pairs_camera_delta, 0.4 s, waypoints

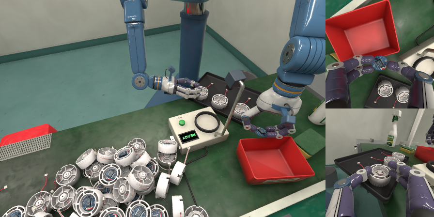R 142 -85 711, 99 13 3, -6 62 -78, 36, tips 0 -26 145, 12 26 147, -12 28 147. L 288 70 498, -2 76 65, -96 -20 20, 25, tips 0 23 130, 12 -19 131, -12 -20 131. Camera 527, -4 -66 -75

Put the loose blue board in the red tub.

R: position x=+1 y=+0 z=+0 rotation rx=+0.2 ry=+0.0 rz=-0.1 grip=-1 thumb thumb_x=+0 thumb_y=+0 thumb_z=+0 index index_x=+0 index_y=+0 index_z=+0 middle middle_x=+0 middle_y=-2 middle_z=+0 | L: position x=+22 y=+50 z=-41 rotation rx=-4.4 ry=+7.2 rz=+7.0 grip=-15 thumb thumb_x=+0 thumb_y=-4 thumb_z=-1 index index_x=+0 index_y=+3 index_z=-1 middle middle_x=+0 middle_y=+3 middle_z=-1
